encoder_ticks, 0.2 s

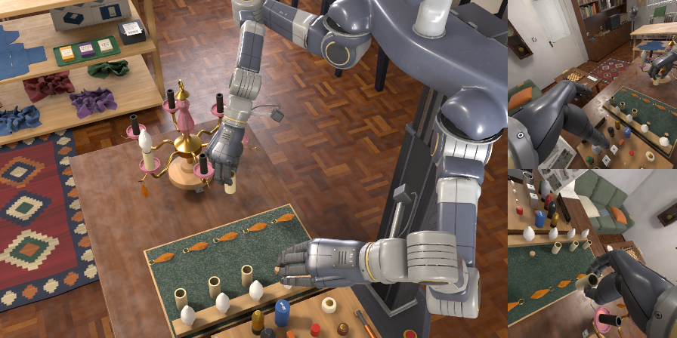R joints 58 90 -98 115 69 -49 29, 452 -133 220, 0 0 -100, 81 59 0, 20, tips 14 29 124, 24 64 125, 7 65 125, -10 43 56, -22 42 51. L joints 50 71 -19 79 84 -111 -6, 486 309 432, -7 -42 -91, -85 50 -16, 96, tips 15 12 123, 21 -106 124, 4 -106 125, -13 -107 122, -28 -104 102. Torso joints 646. Base. Camera 830 738 1217, -32 -62 -72, -89 45 0
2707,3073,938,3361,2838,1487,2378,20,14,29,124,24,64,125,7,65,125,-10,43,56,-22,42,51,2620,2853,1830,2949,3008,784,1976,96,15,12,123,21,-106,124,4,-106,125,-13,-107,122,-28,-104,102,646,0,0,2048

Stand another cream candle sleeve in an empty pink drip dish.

2785,3103,987,3332,2978,1480,2226,6,16,42,121,23,57,123,6,60,123,-10,43,56,-21,41,51,2620,2853,1830,2949,3008,784,1976,96,15,12,123,21,-106,124,4,-106,125,-13,-107,122,-28,-104,102,646,0,0,2048
